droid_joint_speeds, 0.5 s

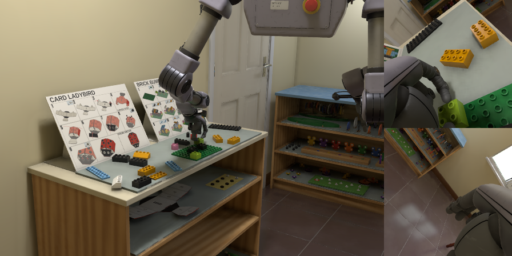R joints -19 6 125 158 68 -166, 377 -258 970, 3 -31 -95, 96 -24 11, 96, tips 15 -12 123, 26 105 124, 5 106 125, -16 106 122, -40 102 103. L joints -19 26 91 31 -34 -8, 354 424 834, 1 0 -100, -100 9 -1, 14, tips 13 -26 109, 23 -65 110, 5 -45 63, -12 -42 56, -28 -40 51. Torso joints 635. Base. Camera -1349 -169 1361, 91 33 -25, 35 -94 1

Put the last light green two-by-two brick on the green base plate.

[0.00, 0.00, 0.00, 0.00, 0.00, 0.00, 0.00, 0.000, 0.000, 0.000, 0.000, 0.000, 0.000, 0.000, 0.000, 0.000, 0.000, 0.000, 0.000, 0.000, 0.000, 0.000, 0.00, 0.00, -0.02, 0.02, 0.02, -0.04, 1.00, 0.000, 0.000, 0.000, 0.000, 0.000, 0.000, 0.000, 0.000, 0.000, 0.000, 0.000, 0.000, 0.000, 0.000, 0.000, 0.000, 0.000, 0.000, 0.000]
